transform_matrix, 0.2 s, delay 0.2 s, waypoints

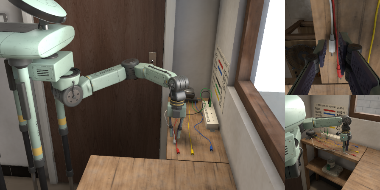R 742 -5 47, 0 -5 -100, 100 5 0, 20. Base. Camera 777 -1150 769, -15 89 -42, 99 17 1
matrix: -0.047 0.999 0.000 0.742 0.997 0.047 -0.055 -0.005 -0.055 -0.002 -0.998 0.047; gripper: 0.020
base: 0.000 0.000 0.000

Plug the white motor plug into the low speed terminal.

matrix: -0.047 0.999 -0.002 0.741 0.998 0.046 -0.044 -0.005 -0.044 -0.004 -0.999 0.020
base: -0.001 0.000 0.000
